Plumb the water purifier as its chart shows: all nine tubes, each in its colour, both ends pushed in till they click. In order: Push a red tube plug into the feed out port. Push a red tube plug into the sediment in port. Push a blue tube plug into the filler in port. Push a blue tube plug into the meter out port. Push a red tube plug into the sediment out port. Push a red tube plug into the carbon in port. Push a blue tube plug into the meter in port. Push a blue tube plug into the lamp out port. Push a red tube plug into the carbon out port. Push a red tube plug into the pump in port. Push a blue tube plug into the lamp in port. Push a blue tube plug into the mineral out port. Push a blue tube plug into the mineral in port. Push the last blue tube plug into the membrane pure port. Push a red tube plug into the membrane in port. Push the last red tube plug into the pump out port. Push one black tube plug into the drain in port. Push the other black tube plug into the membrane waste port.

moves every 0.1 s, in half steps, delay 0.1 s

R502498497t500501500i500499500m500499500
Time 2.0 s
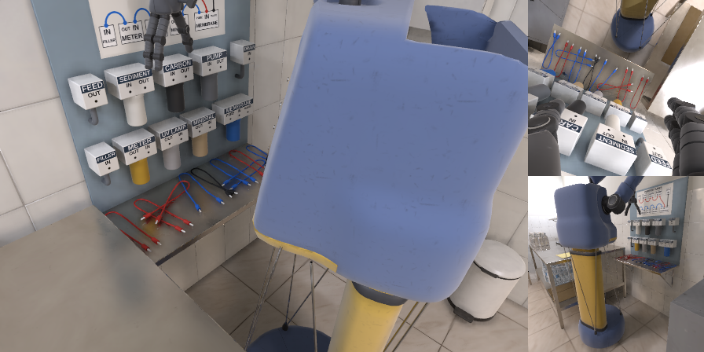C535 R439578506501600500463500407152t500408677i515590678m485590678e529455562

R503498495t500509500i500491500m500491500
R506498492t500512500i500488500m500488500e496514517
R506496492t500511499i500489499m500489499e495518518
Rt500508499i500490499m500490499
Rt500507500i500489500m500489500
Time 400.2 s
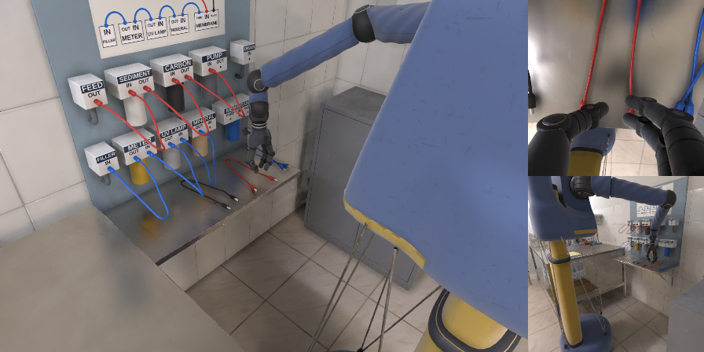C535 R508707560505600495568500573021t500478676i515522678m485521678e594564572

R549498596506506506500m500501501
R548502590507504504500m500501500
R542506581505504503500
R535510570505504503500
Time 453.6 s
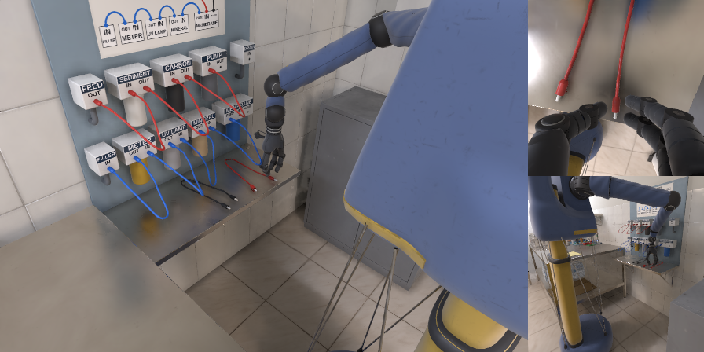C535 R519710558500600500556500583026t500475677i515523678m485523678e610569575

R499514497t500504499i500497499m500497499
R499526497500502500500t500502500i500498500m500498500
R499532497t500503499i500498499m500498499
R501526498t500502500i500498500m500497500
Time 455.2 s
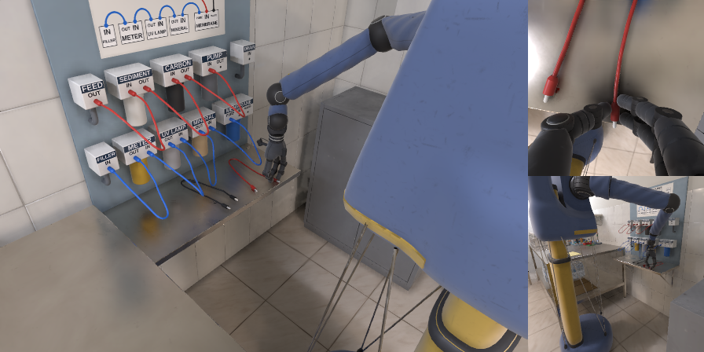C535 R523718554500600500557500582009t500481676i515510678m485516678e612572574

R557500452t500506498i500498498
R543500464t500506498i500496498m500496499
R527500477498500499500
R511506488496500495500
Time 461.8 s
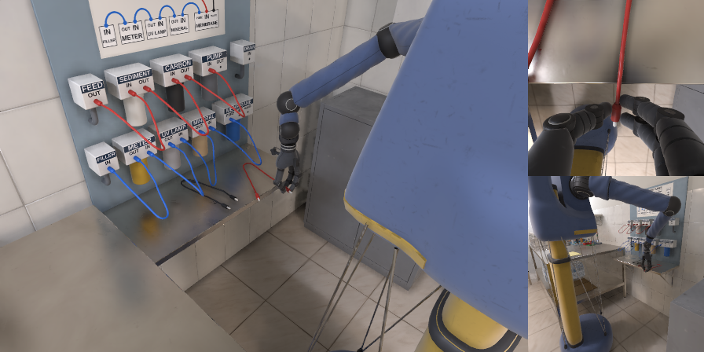C535 R535721542504600495572500569009t500484677i515514678m485517678e619577574

Rt500510496i500493497m500492497
hold
hold
hold
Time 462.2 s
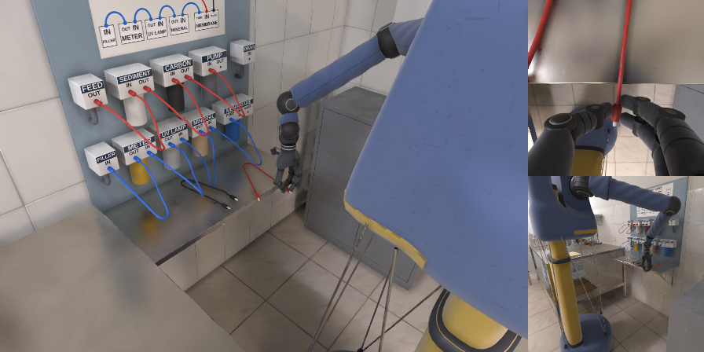C535 R535721542504600495572500569008t500485676i515514678m485516678e619578574

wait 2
R503486495500508500500t500513494i500490496m500490496
R508470491500520500500m500489496
R517446485498536499500e530478508
R525426478498552499500t500513495
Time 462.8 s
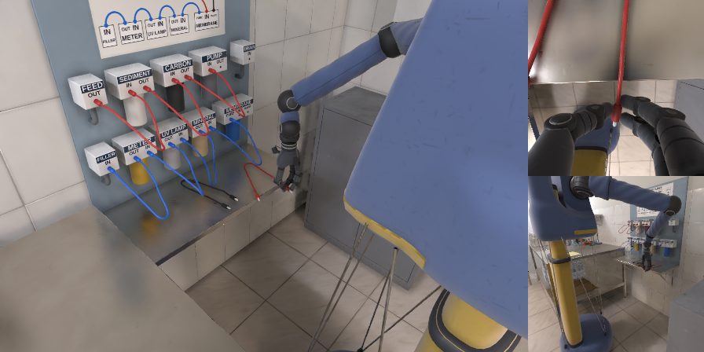C535 R536719542504600495577500564007t500485676i515514678m485516678e621577574

R530408477497566498500t500514494i500489496
R533404476495574497500t500515494m500488496
R527406485495578497500
R522414493493578496500
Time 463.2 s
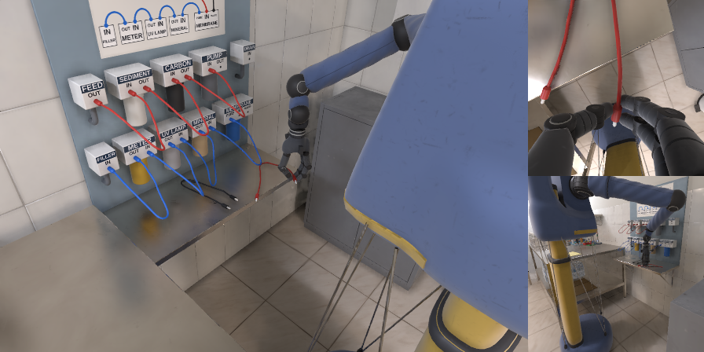C535 R541702538502600492597501525007t500485676i515514678m485516678e632570576

R516424501491578496500e560472504
R513430506489580498500e561470503
R512434508491578499500
R510434509491578499500
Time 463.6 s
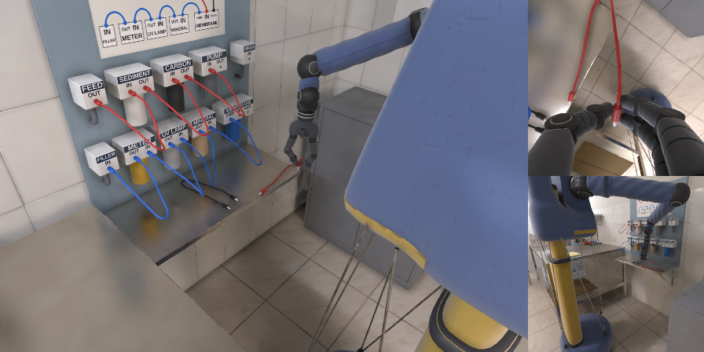C535 R545684538496599487592498461007t500485676i515514678m485516678e648563577

R507438512489578498500
R498442518489576498500
R479452531488574499500
R460464548489570502500e518492498
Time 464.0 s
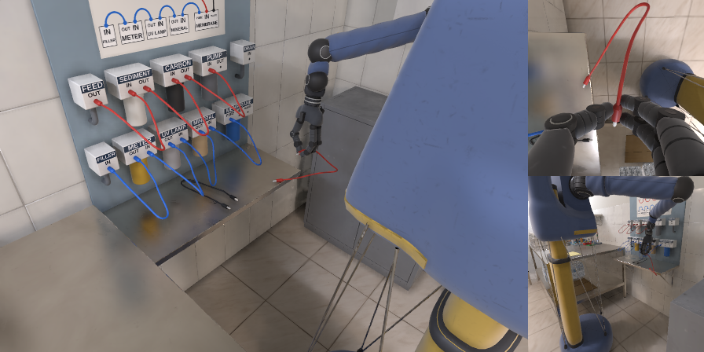C535 R546672542489598484558494419007t500486676i515514678m485516678e657560576

R438476564486566503500e497500501
R419484578485562504500e482506502
R409490581486562507500e472512503
R410490584487562508500
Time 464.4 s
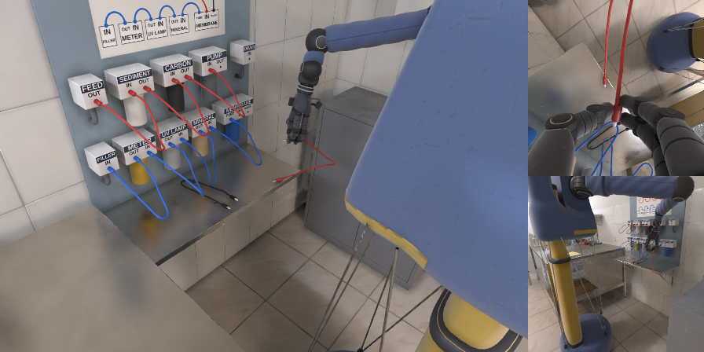C535 R534668554480596482519486403007t500486676i515514678m485516678e655560577

R409490585487562508500
R407490584486562507500
R409492581487562505500
R414494574489558505500e447518500
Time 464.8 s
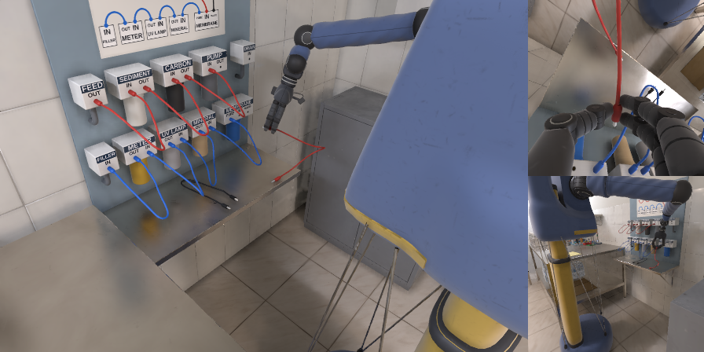C535 R512666574467593483471473408007t500486676i515514678m485516678e644565577

R420496562492548504500
R434498547495538504500
R454500529499526502500
R474500514502516501500
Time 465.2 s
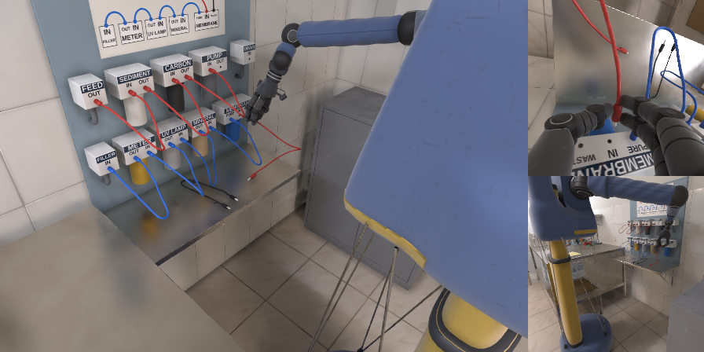C535 R496666587461591489444467424007t500486676i515514678m485516678e634568577

R491500503502508501500
R498498499
hold
hold
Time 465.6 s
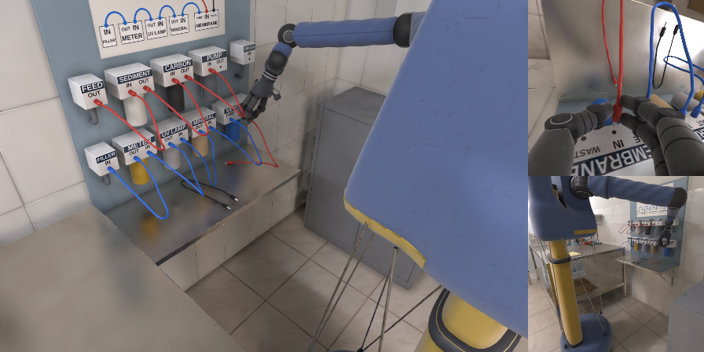C535 R494667589460591491440467427007t500486676i515514678m485516678e633569577

hold
hold
hold
hold
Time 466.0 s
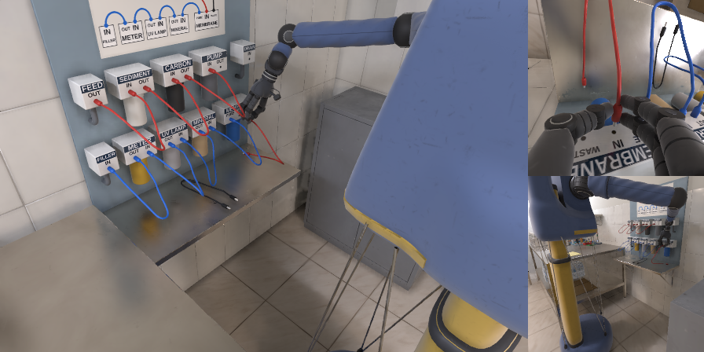C535 R493667589460591491440467427007t500486676i515514678m485516678e633569577

hold
hold
hold
hold
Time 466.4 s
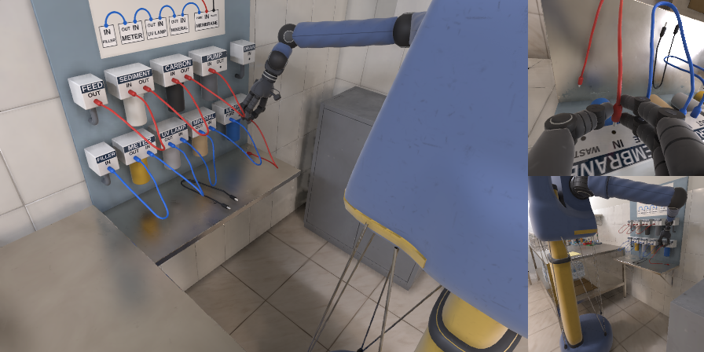C535 R494667589460591491440467427007t500486676i515514678m485516678e633569577

R496496499
R491496503500498500500
R488498507
R488498507502498501500
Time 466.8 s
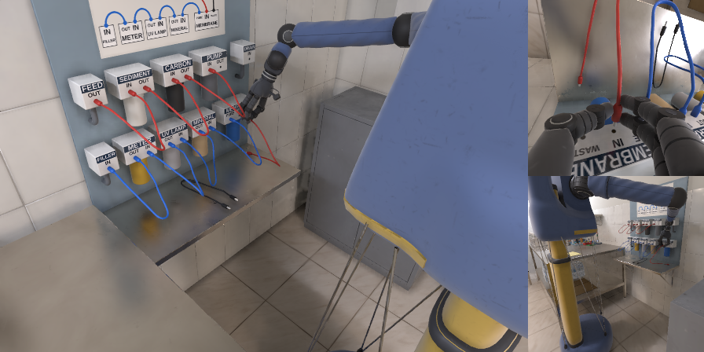C535 R493667589460591491441467427007t500486676i515514678m485516678e632569577

R492498504
R494496501
R494496501
R493496503
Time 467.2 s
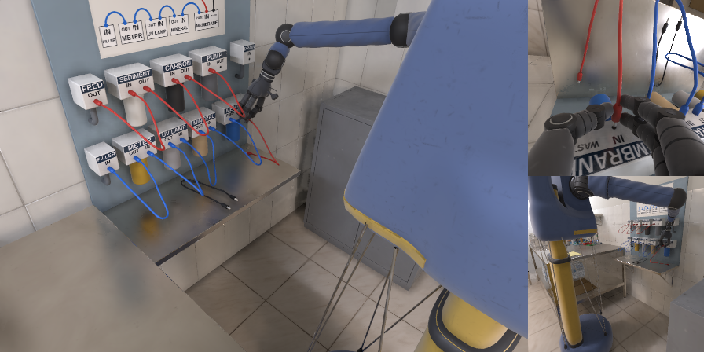C535 R491667591460591491442467426007t500486676i515514678m485516678e630569577

R492496504
R493496507
R495496504
hold
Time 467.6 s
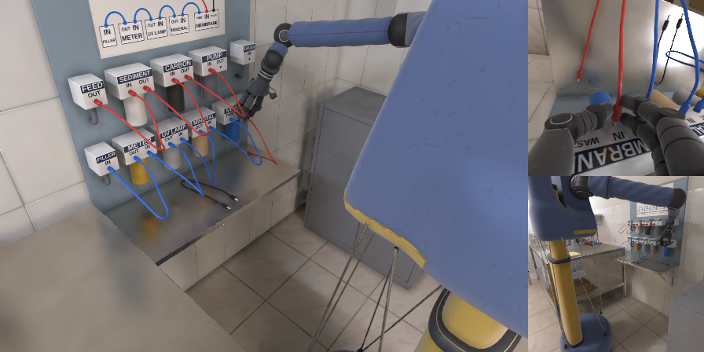C535 R489667592460591491442467426007t500486676i515514678m485516678e628569577

hold
hold
R497496498
R496496499
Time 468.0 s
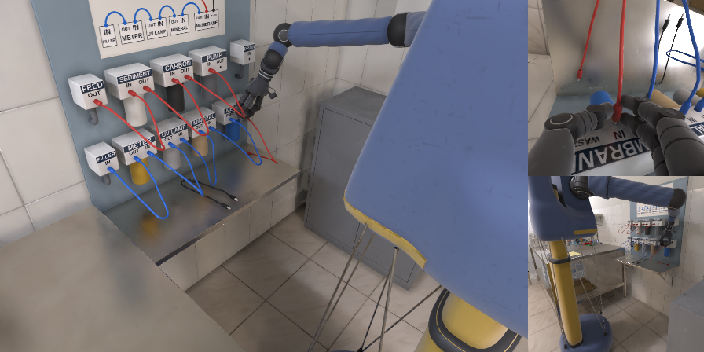C535 R489667593460591491442467426007t500486676i515514678m485516678e628569577

R494496501
R493496503
hold
hold
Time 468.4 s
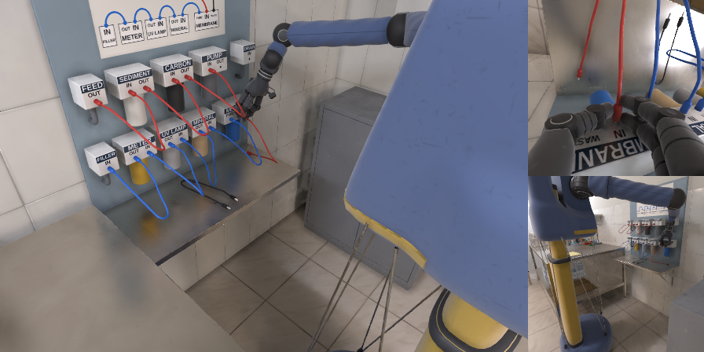C535 R488667593460591491442467426007t500486676i515514678m485516678e627569577

hold
hold
hold
hold
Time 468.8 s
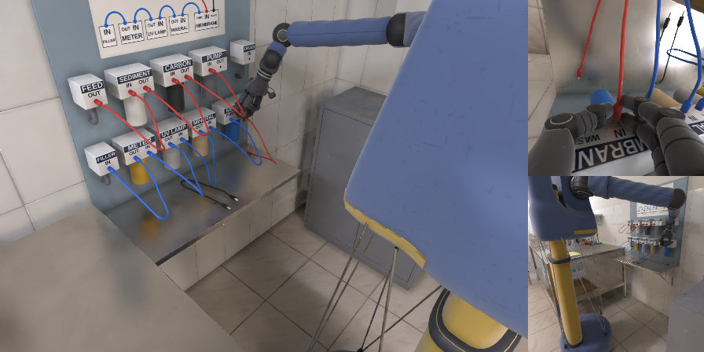C535 R488667593460591491442467426007t500486676i515514678m485516678e627569577

hold
Ri500488495m500487495
Rt500512495i500490496m500489496
Rt500503498i500498498m500496498
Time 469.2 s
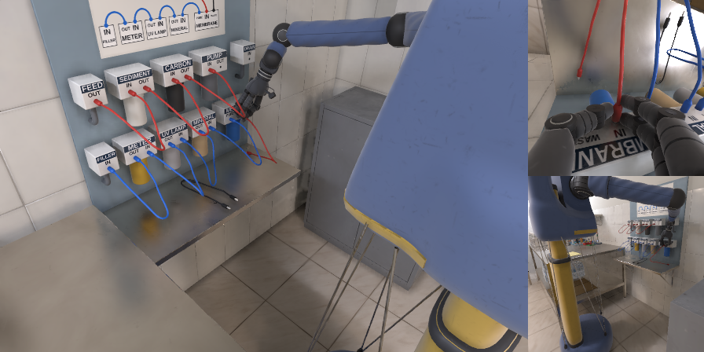C535 R488667593460591491442467426007t500486676i515514678m485516678e627569577

Rt500494500i500506500m500504500
Rt500491500i500508500m500506500
Rt500491501i500508501m500506500
Rt500495501m500505500
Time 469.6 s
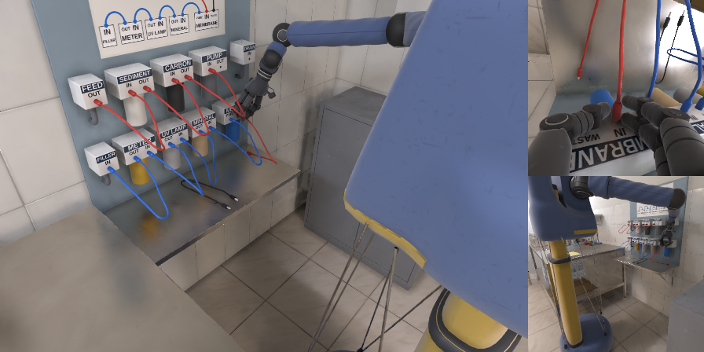C535 R488667594460591491442467426018t500479676i515520678m485520678e627569577

Rt500499500i500502500m500504500
hold
R507498490501504503500
R513498480501510506500t500501500i500499500
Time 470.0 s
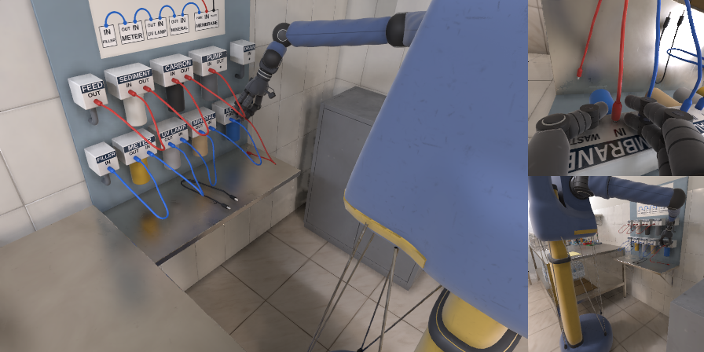C535 R488667593459591491442467426024t500476676i515523678m485524678e627569577

R516498480501512506500t500505500i500495500m500495500
hold
R502496494501502503500t500505500i500495500m500495500
Rt500505500i500495500m500495500
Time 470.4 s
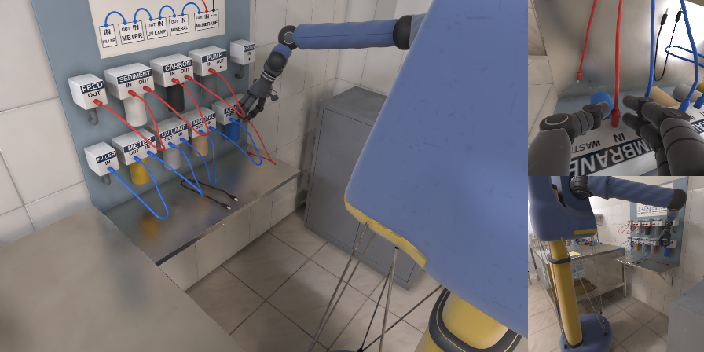C535 R490667591456590495438466429016t500481676i515519678m485520678e633570576

Rt500505500i500495500m500495500
Rt500502500i500495500m500495500
Rt500499500i500495500m500498500
Ri500495500m500500499
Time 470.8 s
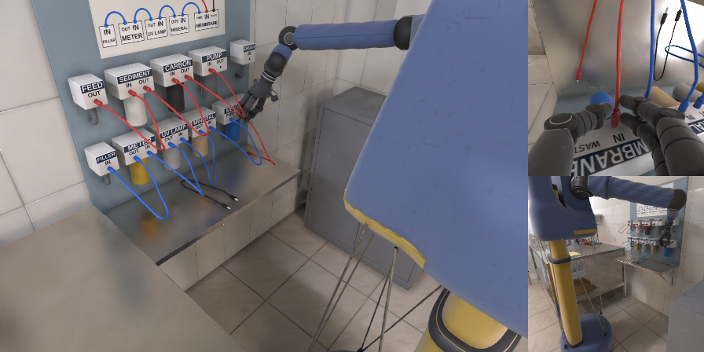C535 R490667591456590495438465429009t500483677i515513678m485516679e634571576

Ri500494500
Ri500494500
Ri500494499
Ri500496499
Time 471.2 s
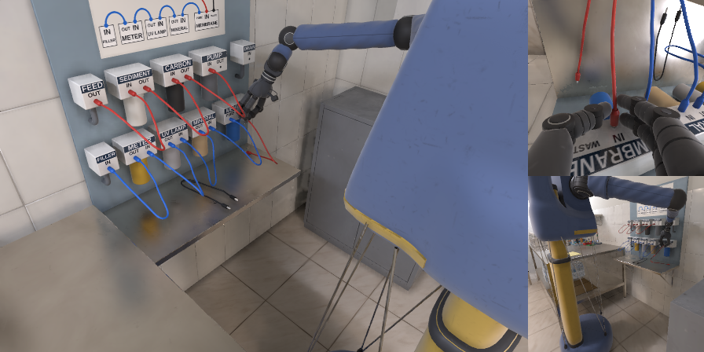C535 R490667591456590495438465429008t500482677i515509679m485517678e634571576

Rt500507497i500494497m500496499
Rt500513495i500490495m500492497
Rt500517493i500487494m500489496
hold
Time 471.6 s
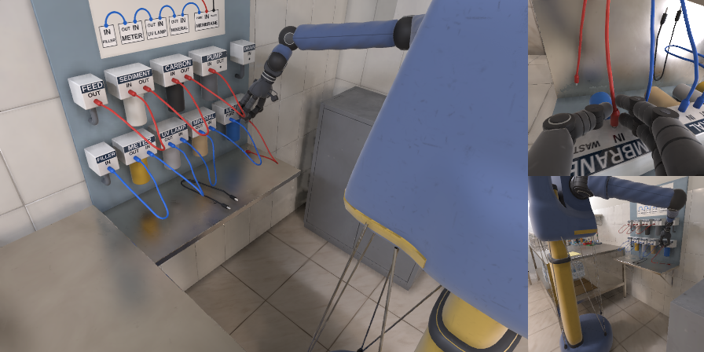C535 R490667591456590495438465430004t500484676i515507678m485515677e634571576

hold
Rt500512495i500490496m500493498
Rt500509497i500493497m500495499
hold
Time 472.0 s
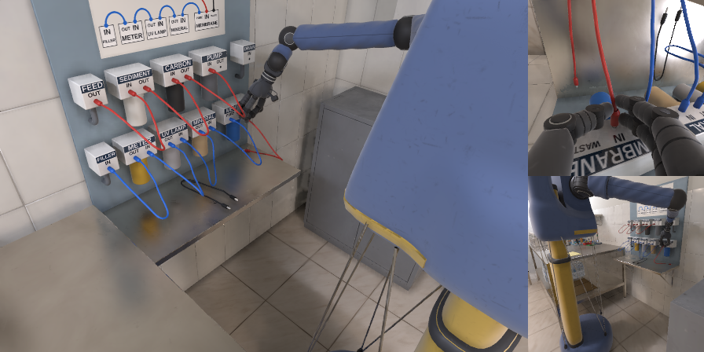C535 R490667591456590495438465430004t500484676i515507678m485515677e634571576

Rt500511495i500491496m500493497
Rt500513495i500489496m500492497
Rt500514494i500488495m500491497
Rt500515493i500487494m500490496
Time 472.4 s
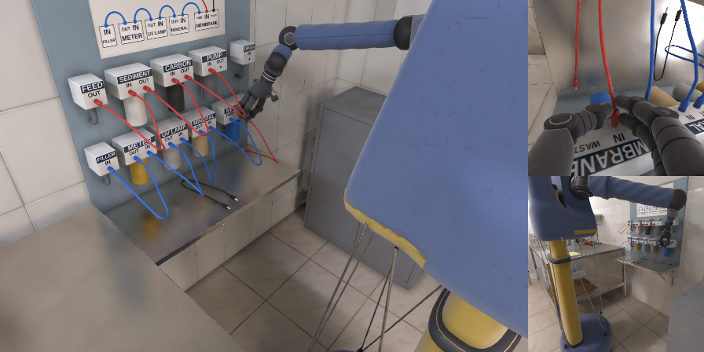C535 R490667591456590495438465430004t500484676i515507678m485514677e634571576

R499496497498500499500
R497494498494502494500
R496494499493504493500t500514494i500489495m500491497
R491494503t500511495i500491496m500493497
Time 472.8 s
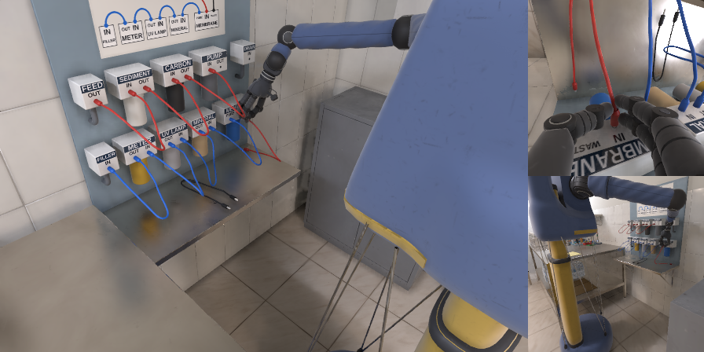C535 R490667591458591492436465432003t500485676i515506678m485514677e631570576

R488494507t500513494i500490495m500492497
R487494508501500498500t500514494i500489495m500490497
R488496511t500515494i500488495m500490497
hold
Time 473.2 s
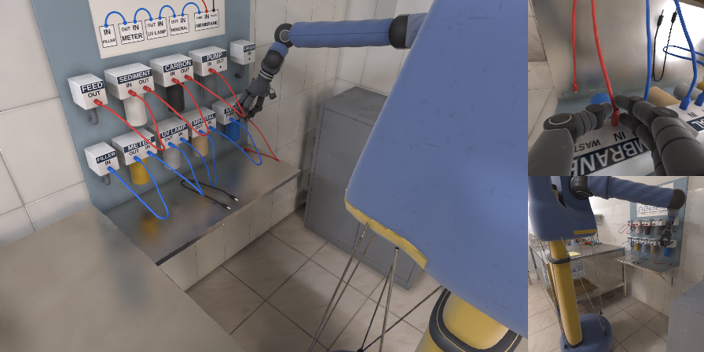C535 R489666592460591492435465432003t500485676i515506678m485515677e628570576

hold
hold
hold
R497496498
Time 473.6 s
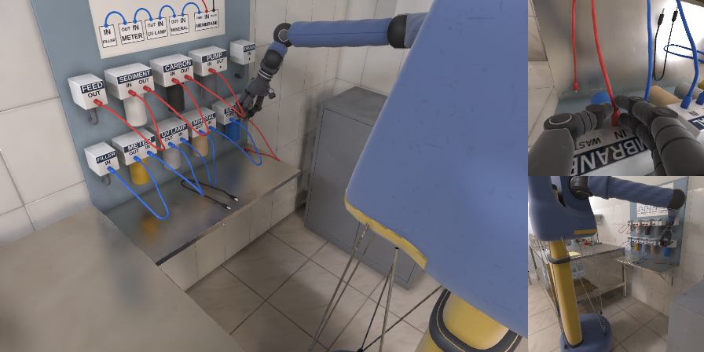C535 R489667592460591492435465432003t500485676i515506678m485515677e628570576

R502496494m500490496e504498501
R502496494t500509496i500495497m500494498e504498501
Rt500498499i500508500m500503500e500500500
Rt500491500i500517500m500509500
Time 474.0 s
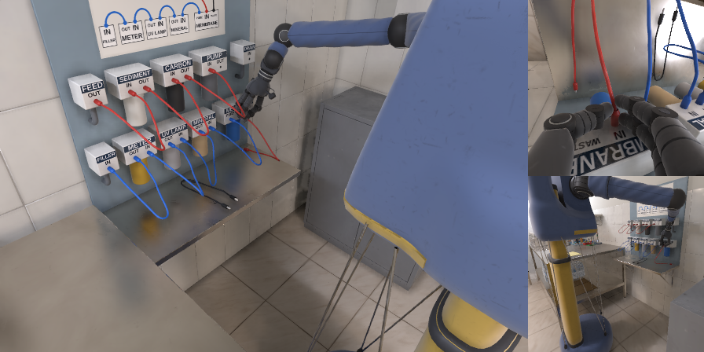C535 R489667592459591492435465432004t500484676i515507678m485515677e629569576

Rt500490501i500517500m500510501
Rt500491501i500512500
Rt500497500i500505500m500503500
Ri500501500
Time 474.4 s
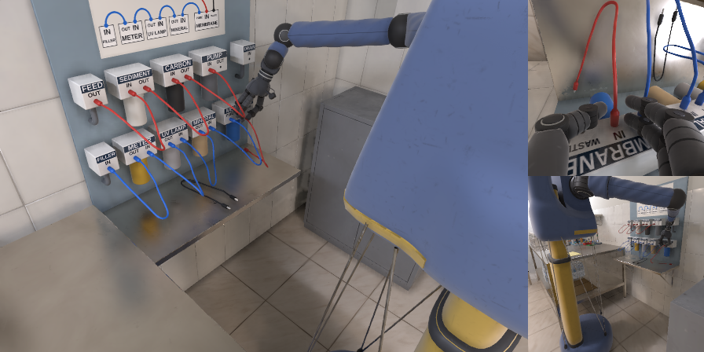C535 R489666592459591492435465432028t500474677i515525678m485524678e629569576

hold
hold
hold
hold
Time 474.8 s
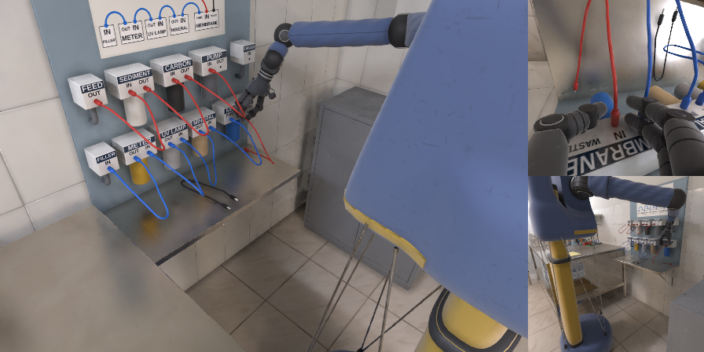C535 R489666592459591492435465432028t500474676i515525678m485524678e629569576

hold
hold
hold
hold
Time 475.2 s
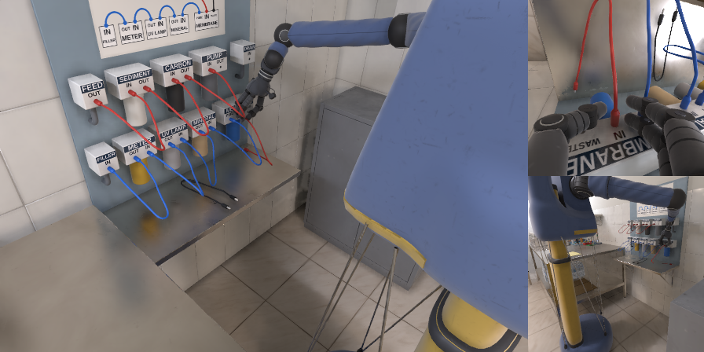C535 R489666592459591492435465432028t500474676i515525678m485524678e629569576

hold
hold
hold
hold
R502500494
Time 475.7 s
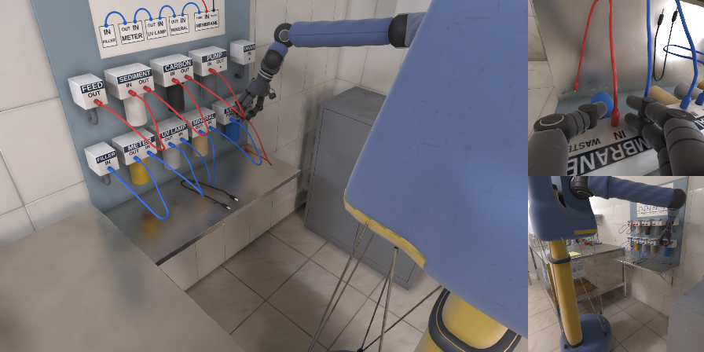C535 R489666592459591492435465432028t500474676i515525678m485524678e629569576

R505506489502498501500t500503500i500496500m500497500
R510516485504494501500t500504500i500495500m500496500
R515522481506492502500t500504500
R518528473507490504500t500504500i500495500m500496500
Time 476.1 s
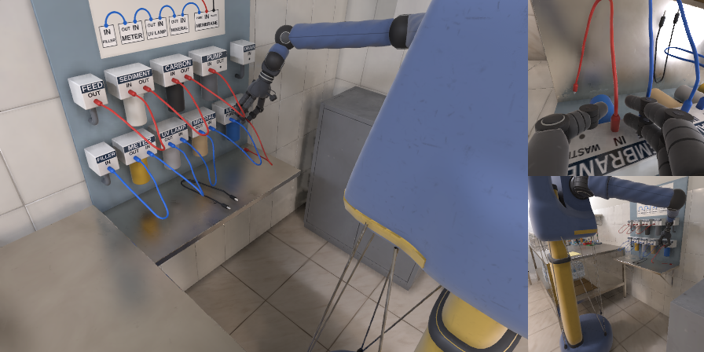C535 R491669590459591493437466430022t500477676i515521678m485522678e631571576

R523534470506490506500t500504500i500495500m500496500
R525536466502490511500t500504500i500495500m500496500
R526532469499492516500t500504500i500495500m500496500
R526532465495492521500t500504500i500496500m500496500e567528487
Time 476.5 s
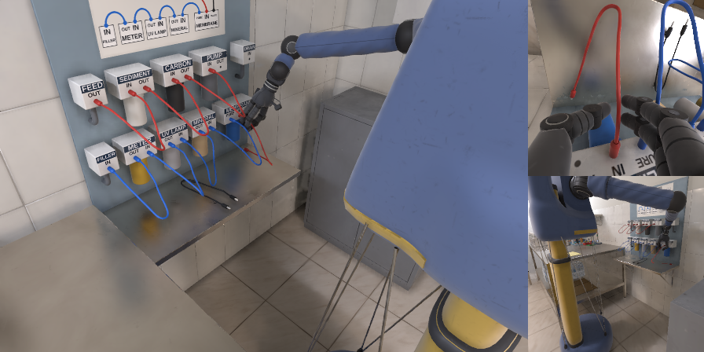C535 R495677584455589492444465425012t500482676i515516678m485517678e641576575

R527530463493492524500t500504500m500496500
R529530461490490529500t500501500m500499500
R531532458486486532500t500504499i500496499m500497499
R532532456483484532500t500501500i500499500m500500501
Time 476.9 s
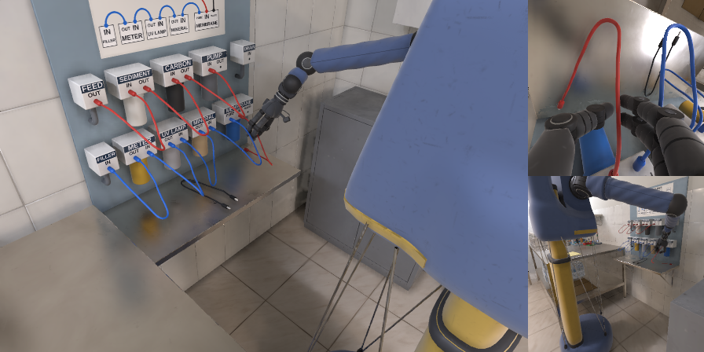C535 R500682578443581486454454424005t500486676i515513678m485514678e652580572

R536532454482484534500t500503499i500498499m500498499
R544528450479482534500t500499501i500501501m500499501
R550520444478480536500
R556508442480480537500
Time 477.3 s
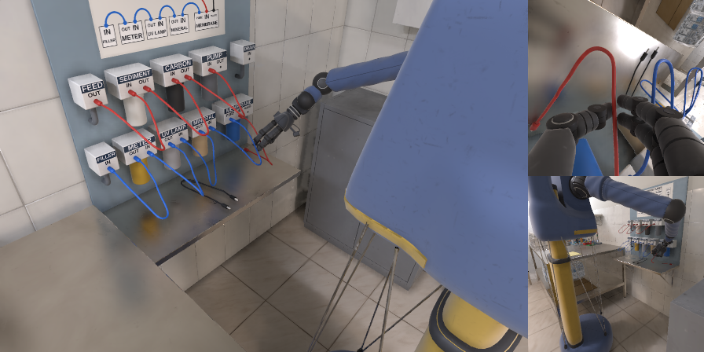C535 R508689566428561466479435427002t500487676i515511678m485512678e667590565

R562504436480480537500e548526475
R568504435481480535500
R567510437483480532500
R563520439488484525500
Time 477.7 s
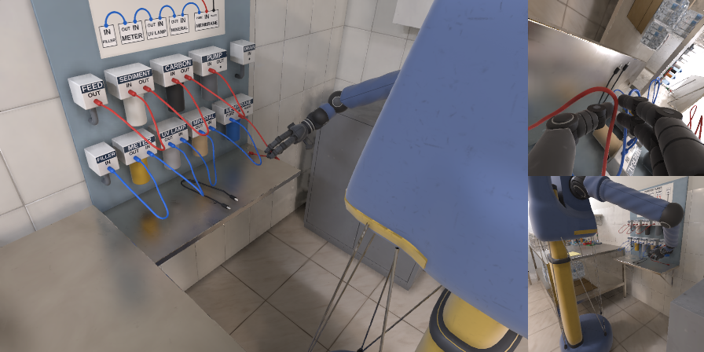C535 R521690553422537449506424436003t500486677i515512679m485512678e677594560

R562532440491488520500
R562546440494492513500
R565556440496494507500
R561556445498498506500
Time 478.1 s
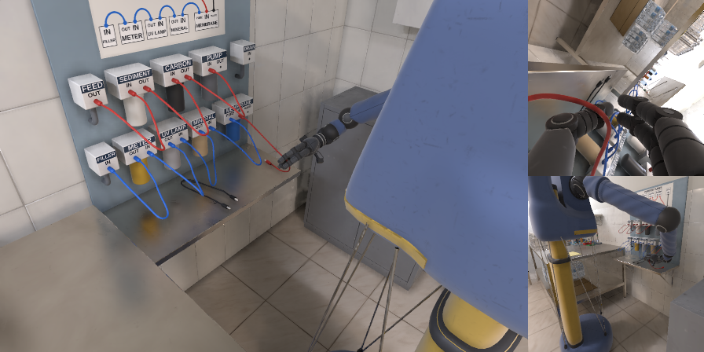C535 R532696543423525442519422440004t500485677i515512679m485512678e681598557

R557556447498498506500t500501499
R551560453498498506500
R541562460499498504500
R524570475501498503500
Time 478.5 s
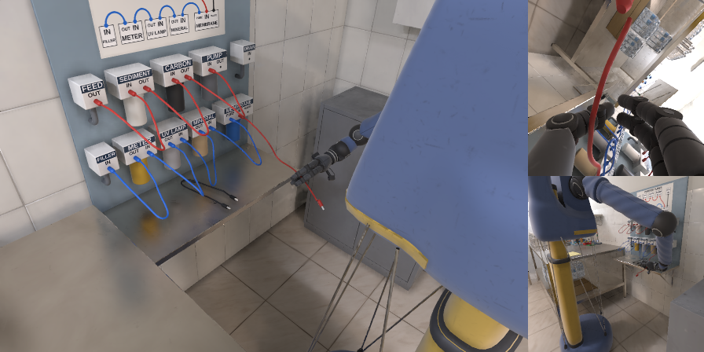C535 R544708533423521440524422442003t500487676i515512679m485512678e686603552

R509574490e463542490
R497574501t500500501e452544492
R490564508500500500500
R489546505
